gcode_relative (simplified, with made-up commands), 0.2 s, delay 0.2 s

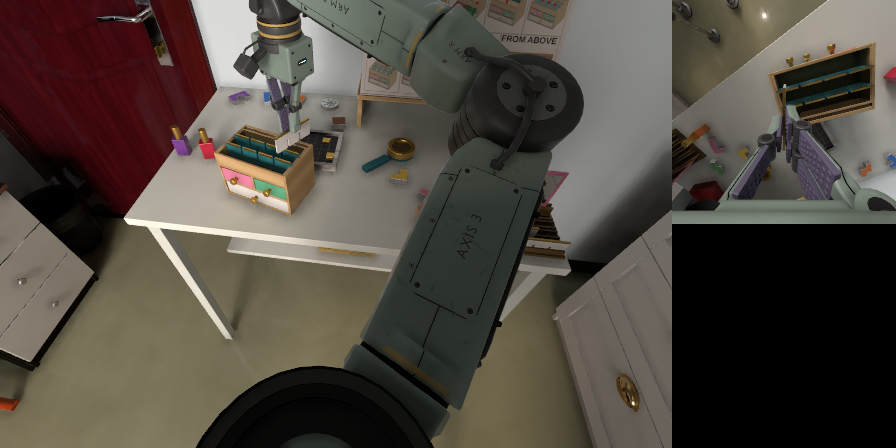R 766 -14 197, 0 -1 -100, 77 64 0, 2. Base. Camera 232 -12 542, 63 -10 -77, -16 -99 0

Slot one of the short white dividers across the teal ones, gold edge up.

G91 G1 X16.9 Y30.3 Z-5.6 A-0.1 B0.4 C4.7 S0.0
